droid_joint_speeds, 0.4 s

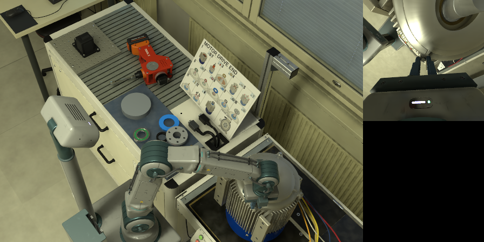R joints 28 6 -12 101 1 73 -98, 387 -268 352, -1 0 -100, 84 -54 0, 16. Torso joints 596. Base. Camera -273 -620 1798, 38 45 -81, 78 -63 2

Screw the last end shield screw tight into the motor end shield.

[0.06, -0.01, 0.06, 0.01, 0.00, -0.01, -1.08, 1.00, 0.000, 0.000, 0.000, 0.000]
